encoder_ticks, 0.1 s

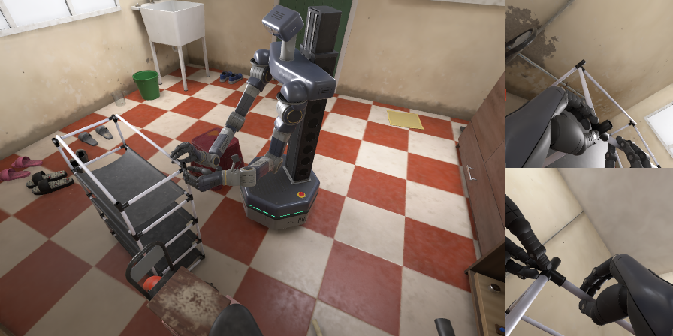R joints -33 46 -33 34 39 60 -24, 588 249 730, 85 52 13, -14 -2 99, 7, tips 14 34 124, 23 56 125, 7 57 125, -10 43 56, -22 42 51. L joints -2 14 46 103 67 -59 28, 542 328 724, 69 -72 4, -72 -69 2, 7, tips 15 -36 124, 24 -58 126, 6 -57 125, -10 -40 66, -21 -39 59. Torso joints 246. Base. Camera 493 1088 1392, -20 -72 -67, -97 26 1
1669,2576,1669,2432,2486,2735,1774,7,14,34,124,23,56,125,7,57,125,-10,43,56,-22,42,51,2030,2205,2576,3222,2810,1373,2361,7,15,-36,124,24,-58,126,6,-57,125,-10,-40,66,-21,-39,59,246,0,0,2048

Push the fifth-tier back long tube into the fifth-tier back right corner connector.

1665,2576,1666,2431,2483,2733,1774,0,20,54,117,21,44,121,6,52,123,-10,43,56,-21,42,51,2028,2206,2572,3222,2813,1368,2361,8,15,-36,124,23,-56,125,7,-61,127,-10,-40,65,-21,-39,59,246,0,0,2048
